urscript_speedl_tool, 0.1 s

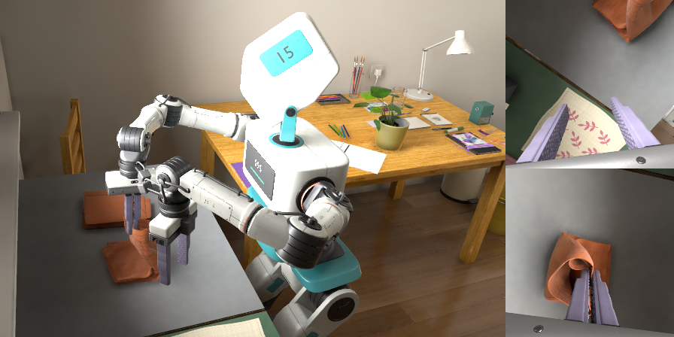R -260 811 1080, -2 100 -9, -92 -5 -39, 4. L -122 781 895, 0 100 0, 40 0 92, 69. Base. Camera 1739, 4 49 87, 100 -8 0

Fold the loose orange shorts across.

speedl(in_tool([0.000, 0.000, 0.000, 0.00, 0.00, 0.00]), a=5) # right
rq_move(247) # right
speedl(in_tool([0.000, 0.000, 0.000, 0.00, 0.00, 0.00]), a=5) # left
rq_move(117) # left
set_base([0.000, 0.000, 0.00])
